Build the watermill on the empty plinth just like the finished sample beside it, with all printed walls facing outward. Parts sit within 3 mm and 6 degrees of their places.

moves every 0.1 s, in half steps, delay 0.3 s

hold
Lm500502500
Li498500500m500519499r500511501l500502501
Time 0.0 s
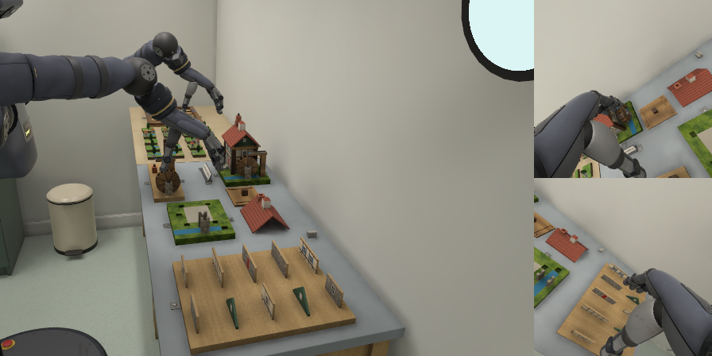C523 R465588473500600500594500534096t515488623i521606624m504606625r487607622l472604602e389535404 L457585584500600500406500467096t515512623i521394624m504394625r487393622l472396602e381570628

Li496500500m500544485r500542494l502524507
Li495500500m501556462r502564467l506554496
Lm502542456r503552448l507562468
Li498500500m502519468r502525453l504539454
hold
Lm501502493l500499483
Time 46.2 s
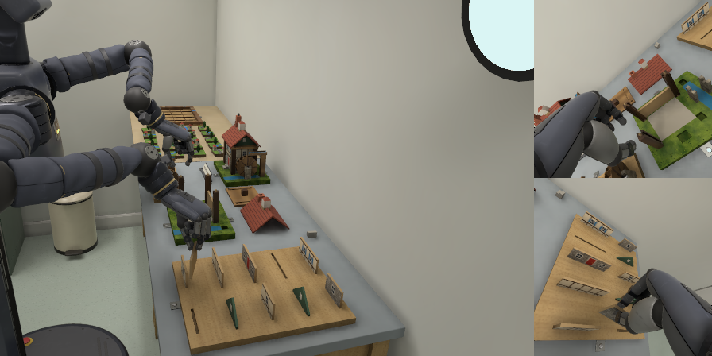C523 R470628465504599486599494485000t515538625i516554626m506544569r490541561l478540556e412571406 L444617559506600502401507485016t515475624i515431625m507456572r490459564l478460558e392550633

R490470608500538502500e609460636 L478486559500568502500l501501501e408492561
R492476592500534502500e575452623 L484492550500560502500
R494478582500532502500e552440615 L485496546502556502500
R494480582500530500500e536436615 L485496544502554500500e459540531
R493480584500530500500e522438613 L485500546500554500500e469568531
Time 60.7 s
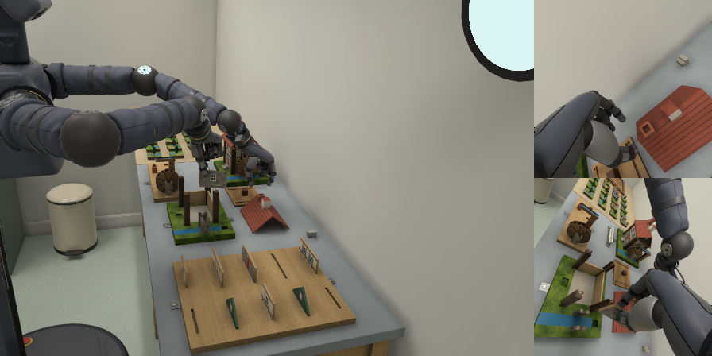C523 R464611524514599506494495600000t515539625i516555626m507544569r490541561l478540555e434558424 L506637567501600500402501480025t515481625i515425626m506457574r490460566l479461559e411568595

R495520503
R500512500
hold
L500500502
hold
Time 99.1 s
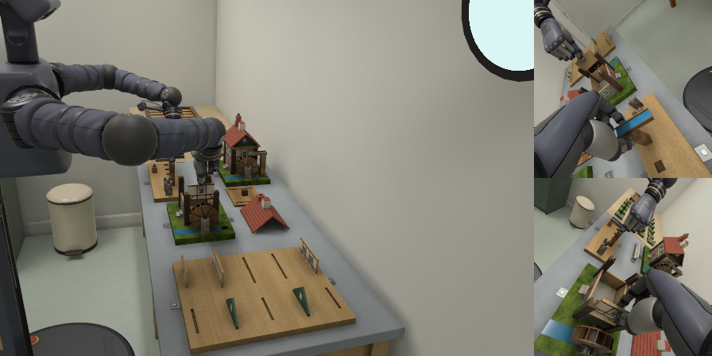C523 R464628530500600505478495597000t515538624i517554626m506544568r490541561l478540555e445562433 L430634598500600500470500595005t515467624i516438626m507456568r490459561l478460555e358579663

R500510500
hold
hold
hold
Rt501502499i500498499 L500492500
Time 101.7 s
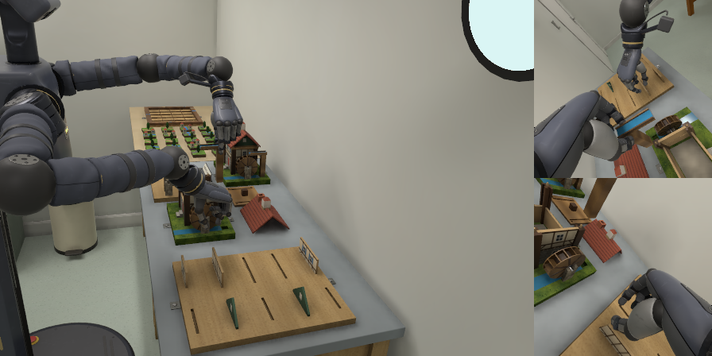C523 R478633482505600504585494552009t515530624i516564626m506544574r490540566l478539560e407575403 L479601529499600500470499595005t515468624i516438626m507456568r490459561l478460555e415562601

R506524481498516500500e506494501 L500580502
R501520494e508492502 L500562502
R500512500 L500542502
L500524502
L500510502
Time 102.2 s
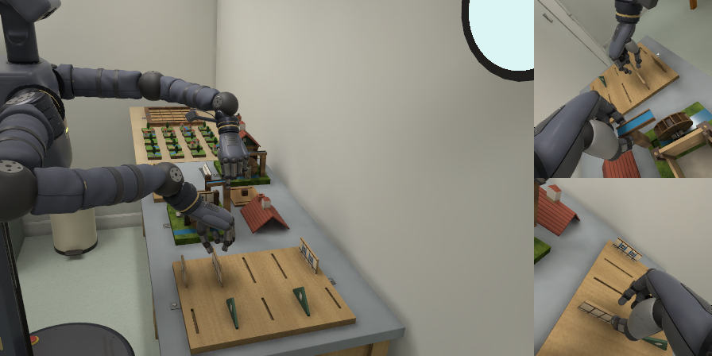C523 R482640470506600502597494522009t515530624i516564626m506544574r490540566l478539560e405575403 L482624525500600500470500595005t515468624i516438626m507456568r490459561l478460555e416574598

hold
L498500500
hold
L500500502500500502500
L502498502495498505500
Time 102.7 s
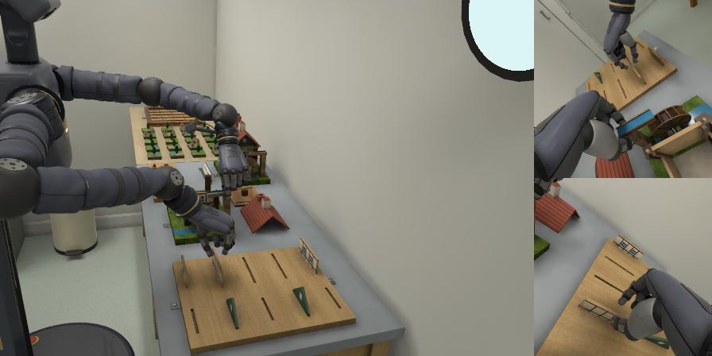C523 R482641470506600501597494523009t515530624i516564626m506544574r490540566l478539560e405574403 L482629526500600500470500595005t515468624i516438626m507456568r490459561l478460555e416576598

L500500502492496511500
L499500504
L500500502498498502500
hold
hold
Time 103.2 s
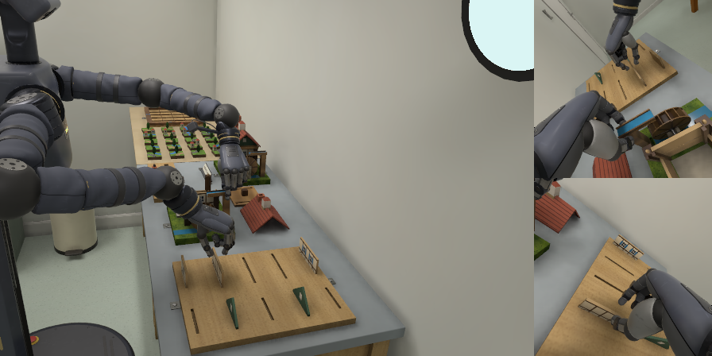C523 R482641470506600501597494523009t515530624i516564626m506544574r490540566l478539560e405574403 L482629526495600496468502595005t515468624i516438626m507456568r490459561l478460555e416578598

R500514500t500504500i500494500
R500528502502500500500t500505500 L500502500498500502500
R500530502i500493499 L500506500
R500524500t500504500i501493499 L500508500
R500512500t500504500i501494500 L500508500
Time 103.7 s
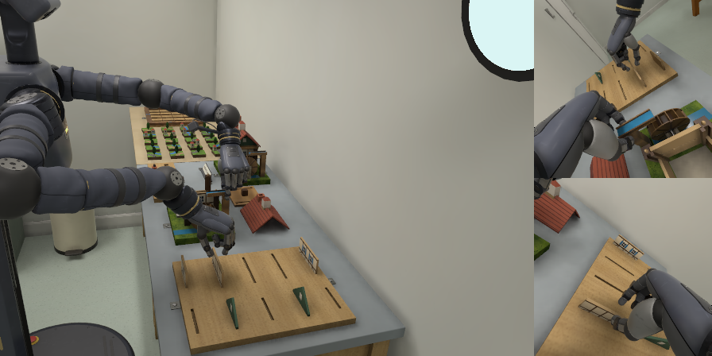C523 R482643470506600502597494523006t515531624i516562626m506544574r490540566l478539560e407574403 L482629526495600495468503595005t515468624i516438626m507456568r490459561l478460555e415578598

Rt499504500 L498508500
R498500500t499504500i500496500 L498512502
Rt500503499i501495498m500500499l501500499 L500514502
Ri501495498m500500497r500500498l501500498 L500512500
Rt501504498i501496498r500500497l501500497 L500510500
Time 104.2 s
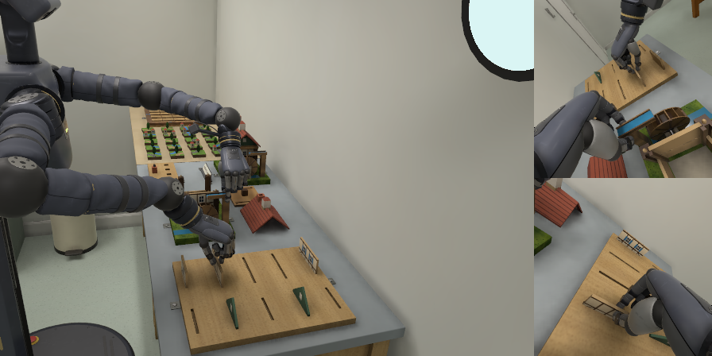C523 R482647470506600502597494523000t515537625i516554626m506544574r490540566l478539560e408574403 L482631526495600494468504595005t515468624i516438626m507456568r490459561l478460555e415580598

Ri500499499m500500497
Rm500500497r500500497l500500498
Rr500501498l500501498
L500500500
R500498500 Lt501496499i500504499
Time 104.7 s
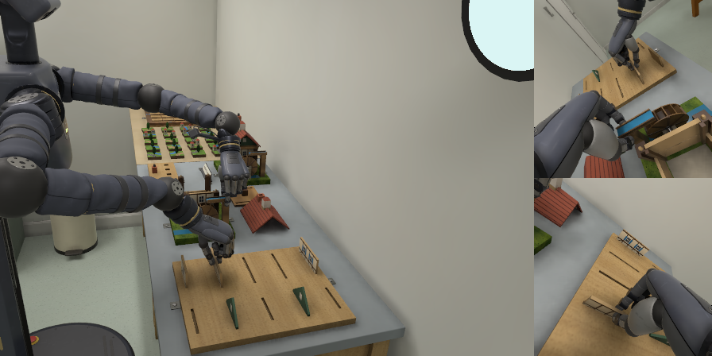C523 R482647470506600502597494523000t515535625i517551625m506544570r490540562l479540556e408574403 L482634526495600494468504595005t515467624i516438626m507456568r490459561l478460555e415581598

R500492500 Lt500499500i500501500
R500486500 L500498500t500501500i500499500
R500478502 L500496500t500502500i500498500
R499472504500498500500 L500494500t500503500i500497500
R498470512500486500500 L498482500t500504500i500496500
R497466524500472500500 L498472500t500508500i500492500m500500502r500500502l500500502
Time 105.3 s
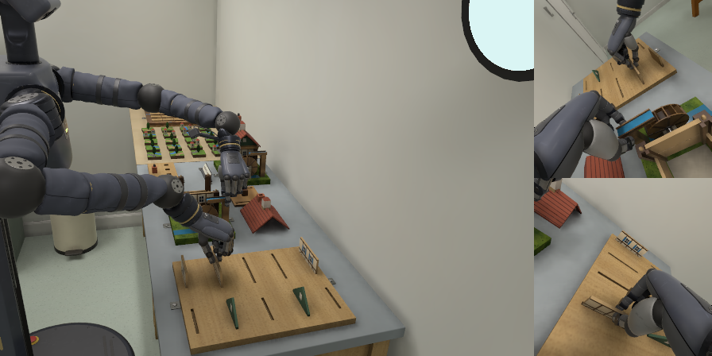C523 R482644470506600502597494523000t515535625i517551625m506544569r490541561l479541555e407574403 L482634526495600494468504595008t515469625i516437626m507456568r490459561l478460555e415581598

R494464540500456500500 L500466502m500501503l501501503
R492462551500440500500 L501466506m500501504
R490460559500428500500 L502474523500496500500m500501503r500500502l501501502
R491460565500422500500 L505484544500492498500m500499503r500500502l500500502e497482536
R490458569500422500500 L510496571502486498500r500500502
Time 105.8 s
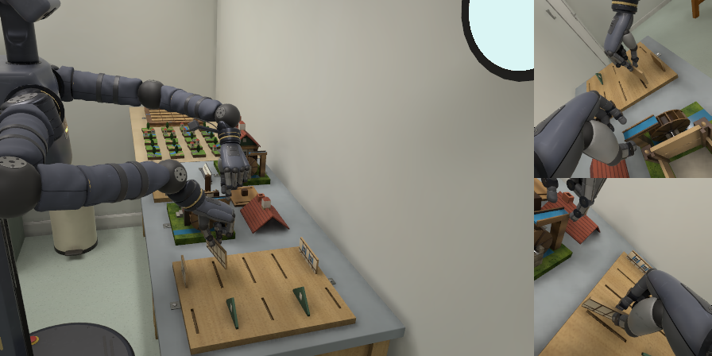C523 R480635479505600504585494553000t515535625i517551625m506544569r490541561l479541555e407573403 L482627526495600494468504595019t515477625i516429626m507457571r490459563l479461557e415578599

R490458569500422500500 L511508596502482498500r500500502
R490458569500420500500 L512516613502478498500
R490460569500420500500 L513522619502476498500r500501501e471506574
R489462567502420500500 L514528621502476498500e468502569
R489464567502420500500 L514532621502476498500
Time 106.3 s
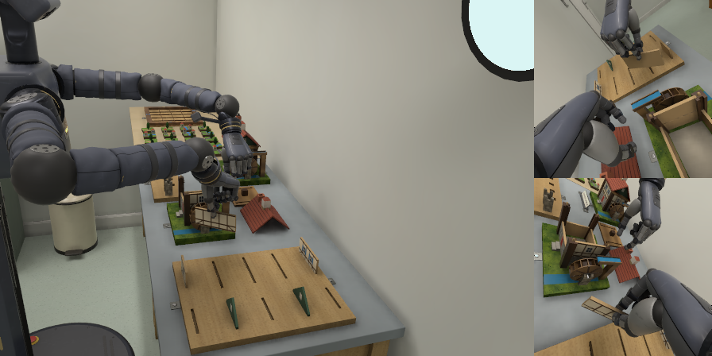C523 R478623497501600505526495596000t515535625i517551625m506544569r490541561l479541555e422568411 L484626548497600496454503589020t515478624i516428626m507456574r490459566l479461559e411576615

R490466567500422500500e581478582 L517534620504476499500
R490468567500422500500e578472591 L515538619504476499500
R490474567500422500500 L512540611504478499500
R490478567500422500500 L511538598502482498500
R490482567500422500500 L510534573502486498500
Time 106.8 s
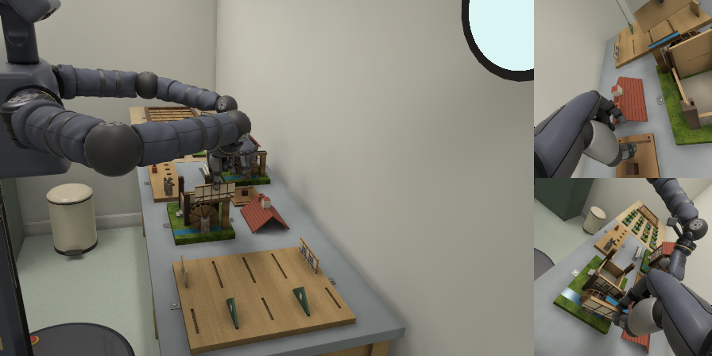C523 R475614516497600505453494588000t515535625i517551625m506544569r490541561l479541555e444562431 L489635581499600498435501576020t515478624i516428626m507456574r490460566l479461559e402578631

R491488565500422500500e548488624 L507532548502490500500
R489496567500422500500 L504524521
R489502565500422500500 L501520506
R490510561500428500500
R491516555498438498500e506502609
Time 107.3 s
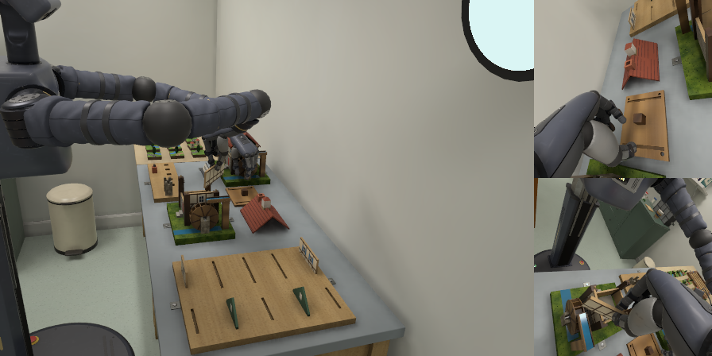C523 R472610534494600502405494532000t515535625i517551625m506544569r490541561l479541555e458560463 L491645599500600499426500568020t515478624i516428626m507456574r490460566l479461559e399584634

R492518541498452498500e500504582 L498500498
R495520525500468500500e498508553
R498522512500484500500
R502518502
R500510498
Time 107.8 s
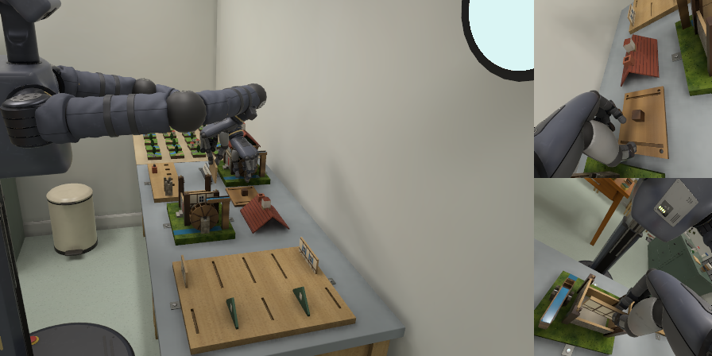C523 R469614547494600498402494479000t515535625i517551625m506544569r490541561l479541555e460562489 L491646599500600500426500568020t515478624i516428626m507456574r490460566l479461559e399585634

hold
R498500500
hold
hold
R496502499503502495500
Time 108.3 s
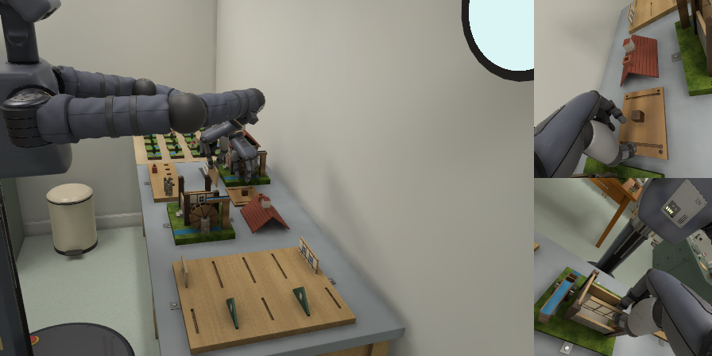C523 R470616548495600498403494478000t515535625i517551625m506544569r490541561l479541555e460563490 L491646599500600500427500568020t515478624i516428626m507456574r490460566l479461559e399585634

R490502498504504489500
R492504498
R498506500
R500508500
R500510502
R500510500
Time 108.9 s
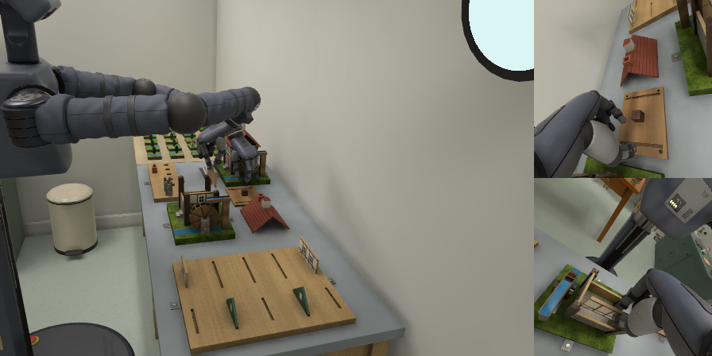C523 R468617547500600500402500479000t515535625i517551625m506544569r490541561l479541555e460563487 L491646599500600500426500568020t515478624i516428626m507456574r490460566l479461559e399585634

R500506500500500498500
R500506500
R500506500
hold
hold
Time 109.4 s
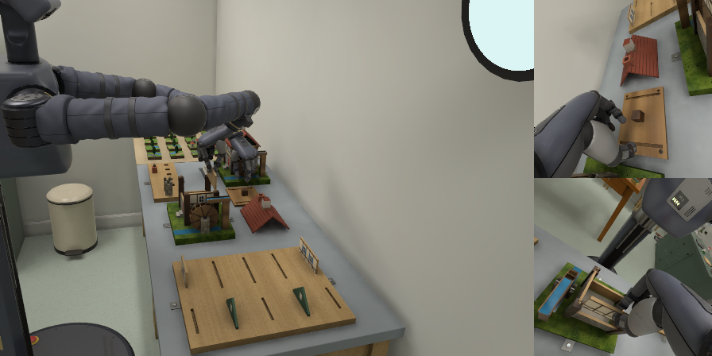C523 R469620548500600500402500479000t515535625i517551625m506544569r490541561l479541555e460564487 L491646599500600500426500568020t515478624i516428626m507456574r490460566l479461559e399585634

R498500500
hold
R500502500
R500510498
R498520498
